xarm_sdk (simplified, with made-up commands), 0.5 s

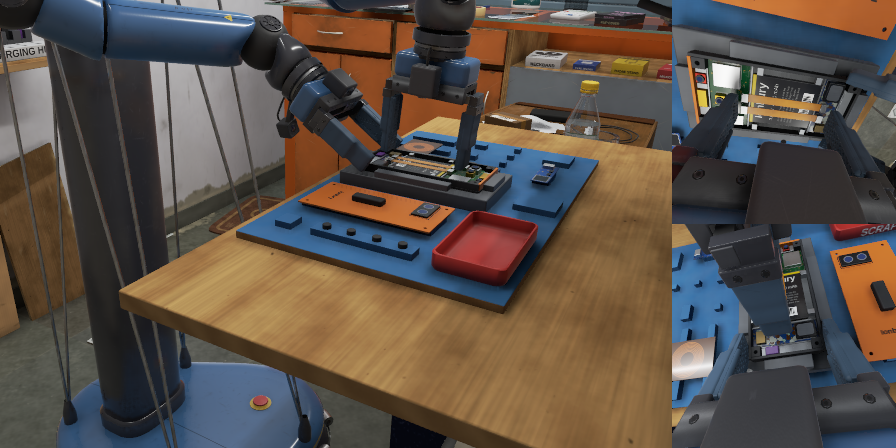R 409 2 45, 83 1 -56, 1 -100 0, 79. L 476 7 56, -7 0 -100, -100 -1 7, 94. Base. Camera 771 -738 296, -45 79 -40, 86 50 2
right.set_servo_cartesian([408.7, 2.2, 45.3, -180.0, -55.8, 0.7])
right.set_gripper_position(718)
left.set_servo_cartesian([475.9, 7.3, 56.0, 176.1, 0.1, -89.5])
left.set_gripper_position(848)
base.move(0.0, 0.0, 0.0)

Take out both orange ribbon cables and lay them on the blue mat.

right.set_servo_cartesian([408.8, 0.6, 41.1, -179.7, -55.1, 0.4])
right.set_gripper_position(628)
left.set_servo_cartesian([472.7, 7.1, 47.9, 177.4, -0.1, -90.0])
